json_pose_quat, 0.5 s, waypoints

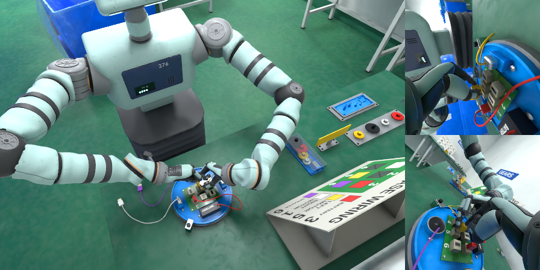R 411 -2 79, 14 38 -91, 31 86 41, 0, tips 18 36 68, 15 37 103, 5 36 62. L 419 10 56, -1 -72 -69, 100 0 -2, 4, tips 13 -29 105, 13 -53 106, 6 -38 53. Base. Camera 774 -98 771, -59 22 -78, 42 91 -6
{"right": {"position": [0.411, -0.002, 0.079], "rotation": [0.038, 0.170, 0.963, 0.205], "gripper": 0.000, "thumb": [0.018, 0.036, 0.068], "index": [0.015, 0.037, 0.103], "middle": [0.005, 0.036, 0.062]}, "left": {"position": [0.419, 0.010, 0.056], "rotation": [0.272, 0.647, 0.654, -0.284], "gripper": 0.004, "thumb": [0.013, -0.029, 0.105], "index": [0.013, -0.053, 0.106], "middle": [0.006, -0.038, 0.053]}, "base": [0.000, 0.000, 0.000]}

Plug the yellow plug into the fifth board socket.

{"right": {"position": [0.413, 0.000, 0.065], "rotation": [0.039, 0.172, 0.963, 0.206], "thumb": [0.019, 0.038, 0.068], "index": [0.015, 0.038, 0.103], "middle": [0.006, 0.036, 0.062]}, "left": {"position": [0.418, 0.010, 0.053], "gripper": 0.000, "thumb": [0.013, -0.037, 0.102], "index": [0.014, -0.045, 0.103]}}
